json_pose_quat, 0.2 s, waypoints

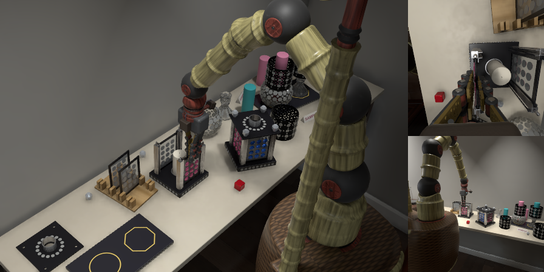R 519 155 905, 0 0 -100, 95 30 0, 9. Base. Camera -546 820 2056, 63 -42 -65, -52 -85 5
{"arm": {"position": [0.519, 0.155, 0.905], "rotation": [0.002, -0.591, -0.806, 0.001], "gripper": 0.009}, "base": [0.000, 0.000, 0.000]}

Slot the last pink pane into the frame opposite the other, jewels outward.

{"arm": {"rotation": [0.001, -0.592, -0.806, 0.001], "gripper": 0.014}}
